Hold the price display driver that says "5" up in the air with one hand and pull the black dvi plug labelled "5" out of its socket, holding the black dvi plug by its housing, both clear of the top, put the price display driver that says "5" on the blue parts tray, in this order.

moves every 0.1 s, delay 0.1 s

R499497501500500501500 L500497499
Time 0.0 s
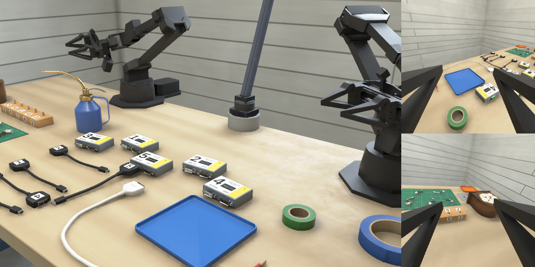C521 R382556599409508459459477588066 L560553418402508481481504598066

R498493497500498500500 L497497497500502499500
R497487492501495499500 L493497494501504497500
R497482483501489497500 L487498490503509493500
R497478475501484496500 L480500488505513490500
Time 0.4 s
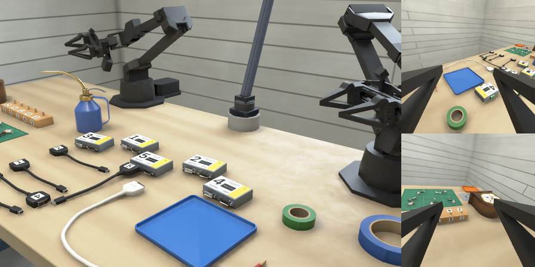C521 R382555598410510457456478587066 L559553417402510483483503599066

R498478469501480494500 L473504489507516487500
R498481467501479492500 L466508490507518485500
R498483465502478492500 L459511492506519484500
R499484464502478492500 L452514494504520484500
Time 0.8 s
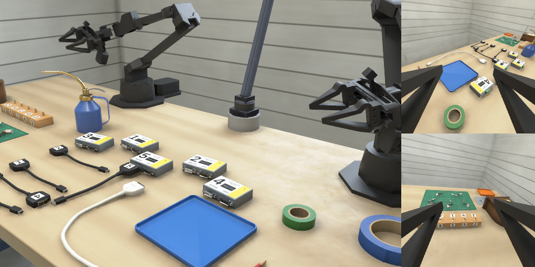C521 R382550587424517438435481574066 L550556414404527503502496600066

R501484462503477492500 L445516498502520484500
R503485460503477492500 L439519502500520484500
R505486458504477493500 L435520508498519485500
R506488457504478493500 L432521514496519486500
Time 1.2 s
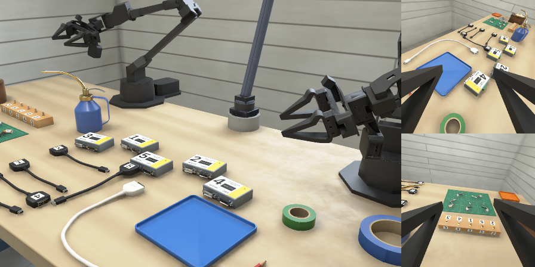C521 R384547577440524423420486558066 L536561414411541521519491598066

R509489456505478493500 L431521521494518487500
R511490455505477494500 L431521527493518489500
R514491453506477494500 L433521533492517491500
R516493452506477495500 L435521538492516492500
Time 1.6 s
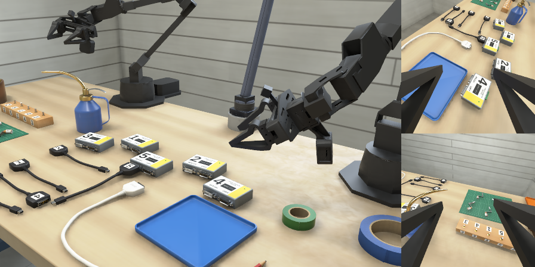C521 R388544562466534412406491533066 L514570422425556536538492592066

R519494451507477496500 L438521543492515494500
R522494450507477496500 L441520547492514495500
R526495450507477497500 L444519551492514497500
R530496449507477498500 L447519555491513498500
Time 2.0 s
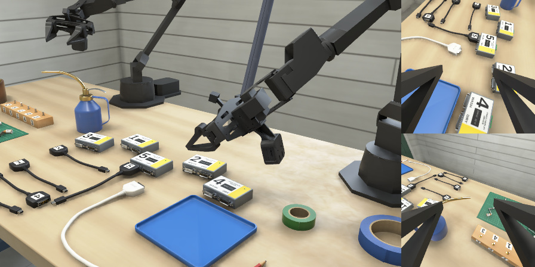C521 R395544547490542410401496509066 L497577435436564542552495586066

R534498450507477499500 L451518557491513499500
R536499451507477499500 L455518558492513500500
R536500455507479500500 L461516552494510501500
R533500460505482500500 L467515543496507501500
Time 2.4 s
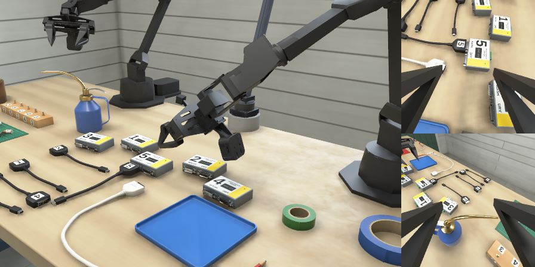C521 R404545535510549413401498487066 L485584450443569545562500579066

R525499470503488501500 L473513532
R515497480501493501500 L478512521499502502500
L484507512
L489501506
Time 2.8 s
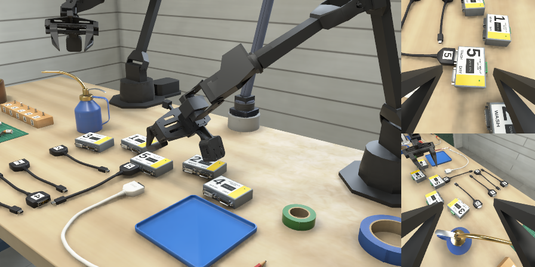C521 R413546526522553418404499474066 L478591460446571546565501576066

L492496503
hold
hold
L497499501500500501500
L502509502500500499500
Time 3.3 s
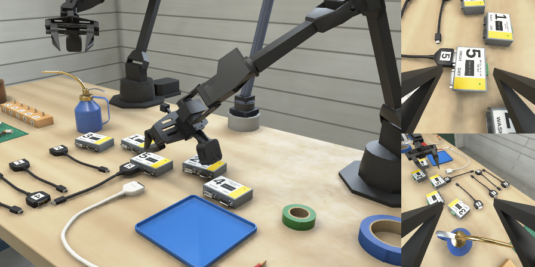C521 R413546526522553418404499473066 L477592461446571546565501576066

L503517503500500498500
L503522504
L499521505
L492515506500500501500
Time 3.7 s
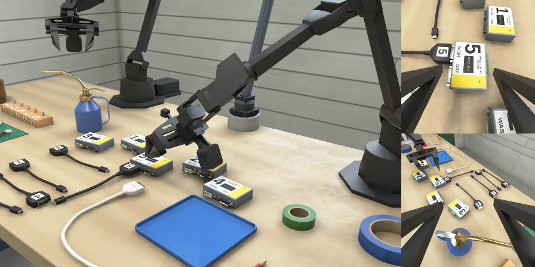C521 R413546526522553418404499473066 L478597461447572546566500576066

L488510506
L487507506
L487502505
hold
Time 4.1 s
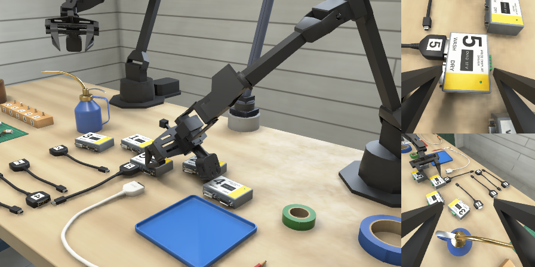C521 R413546526522553418404499473066 L477603463448572546566499576066

hold
L495497502500500502479
hold
hold
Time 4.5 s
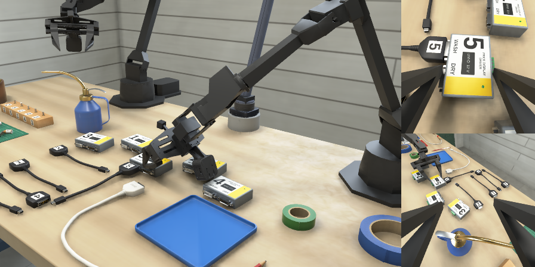C521 R413546526522553418404499473066 L475603463447572546565500576063

hold
hold
L497483502500500502500
L498462503500502504500
L501446504500505504500
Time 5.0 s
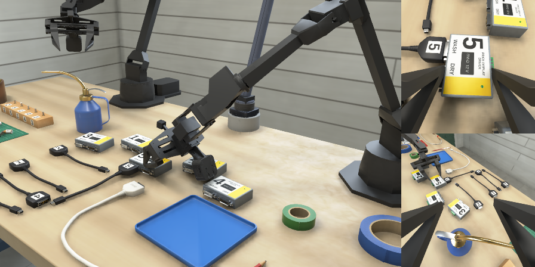C521 R413546526522553418404499473066 L475603463447572546566500576059

L504433504499509506500
L505427505499514508500
L508431507499519508500
R504494493500498501500 L511437511499523507500
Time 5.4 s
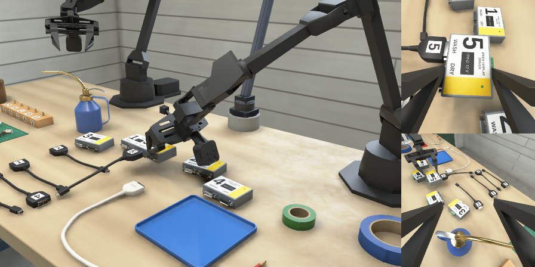C521 R413546526522553418404499473066 L479593465454572551573498569059

R514492485501495501500 L513440513499525507500
R528490475503490501500 L515450515499525506500
R542490467504484501500 L516463518500526504500
R553492462505481502500 L517472519500526503500
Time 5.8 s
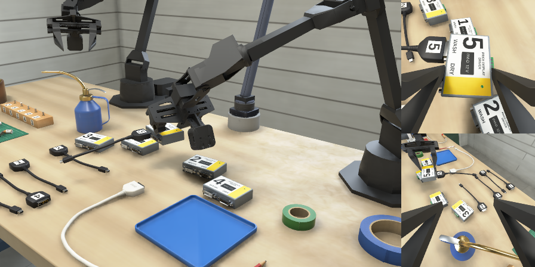C521 R418545522527555421405500468066 L484584470469572561588498547059

R560496460505479503500 L517478520500527503500
R565500462504480503500 L517484519500527503500
R567504465504480504500 L517489518500527502500
R569508470503481504500 L517489517500526502500
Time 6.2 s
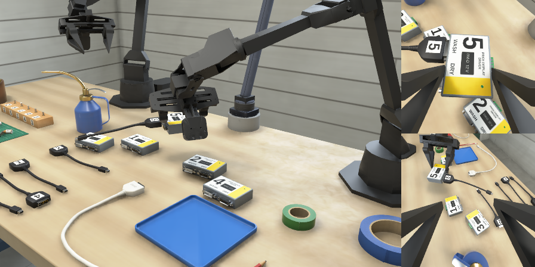C521 R436546512542561432414501448066 L490580475487572568598499521059

R570512474503481504500 L517490517500526502500
R572515478502482504500 L517490517501526502500
R572517482502482504500 L517490517501526502500
R573519486501483504500 L517490516501526502500
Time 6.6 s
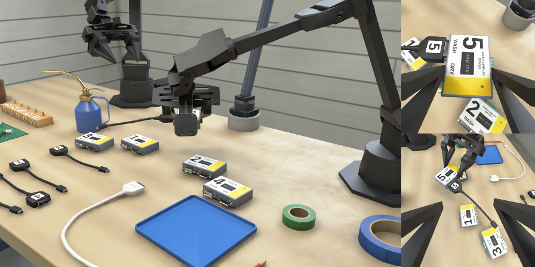C521 R457551505552566445426501432066 L497580480506572569600498493059

R573521490501483504500 L518490516500526502500
R571522494500484504500 L517491516500526502500
R569522497500484504500 L517491516501526502500
R563521499499486503500 L515492515501524502500
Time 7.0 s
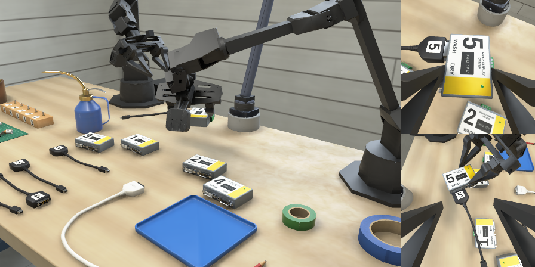C521 R478559503558570457440501420066 L503579484524573564594498467059

R555518501499488502500 L513492513501520502500
R540512501498492501500 L509492509501514502500
R525505499498495501500
L501492504
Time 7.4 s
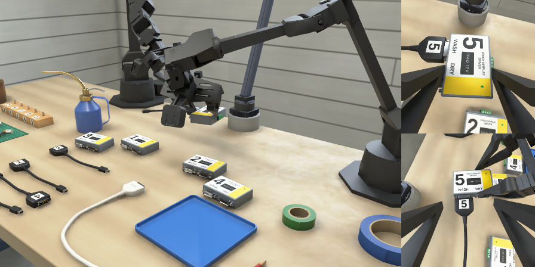C521 R495567504560572466451500413066 L508579487538572558585498448059

hold
hold
hold
hold
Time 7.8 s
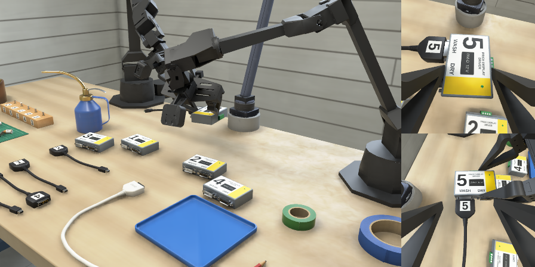C521 R496567504560572466451500413066 L508579488538572558585498447059

R502495496498500499497
R503504498499501498500
R506515500501502496494
R507526501502503495500
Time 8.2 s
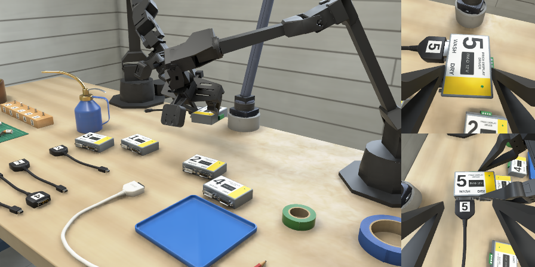C521 R496568504561572466451500413059 L508579488538572558585498447059

R509532501503503494500
R509531499
R509528498501502496500
R508523498
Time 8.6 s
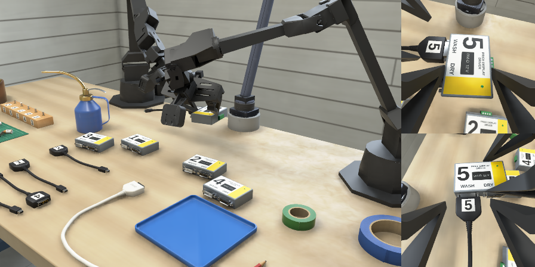C521 R498577504564569466450504414057 L508579488538572558585498447059

R506518498
hold
hold
hold
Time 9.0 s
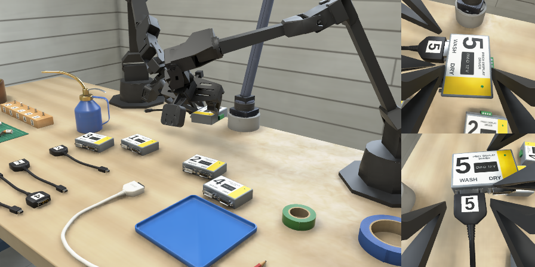C521 R500582504565568466449505414057 L508579488538572558585498447059

hold
R501500500500501500469
hold
hold
hold
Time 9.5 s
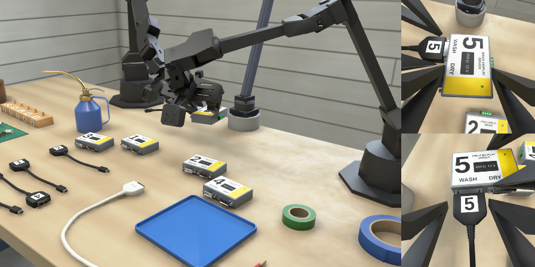C521 R500583503564568466448505414044 L508579488538572558585498447059

hold
hold
R500500500500500500500 L498492500
R496498497499498500500 L500491498500501502500
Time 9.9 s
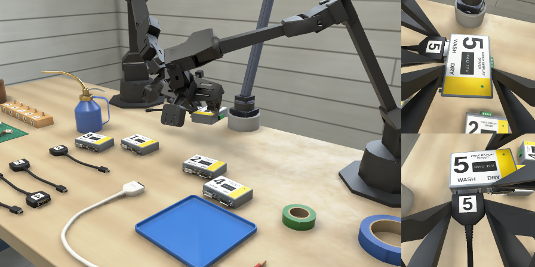C521 R500583503564568465448505415039 L508579488538572558585498447059

R491496494499496501500 L502491496
R487497493499491501500 L503492495499501502500
R485497492499489502500 L504493493499502501500
R486494495498498501500 L505493493
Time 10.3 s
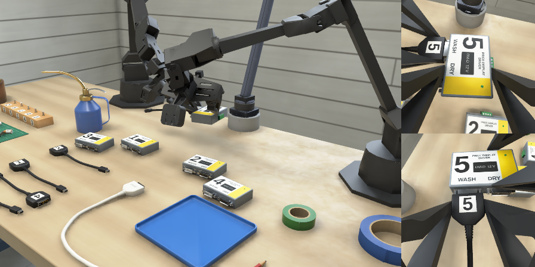C521 R499583503567569471455506411039 L508579488538572558585498447059

R488490499497510500500 L506494493
R490489501497520500500
R490489502497523500500
R488492498498511501500 L507493494499504501500
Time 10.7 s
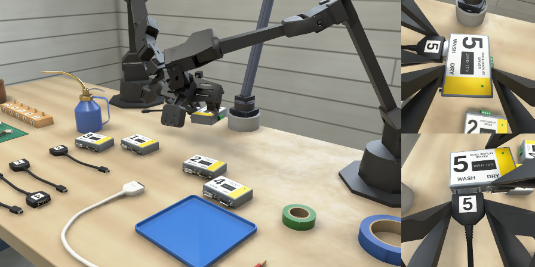C521 R499583503563569463444507417039 L508579487538572558585498448059

R485496494498496502500
R484497493498485502500
R484497492498481502500 L507494493
R486494495497492501500
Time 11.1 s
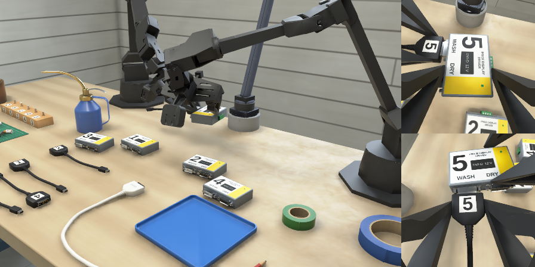C521 R498583503564569467450505414039 L508580487539572557584497446059

R496486499497506499500
R501485502497517498500
R502483503497520498500
R499484501496509498500 L500489500
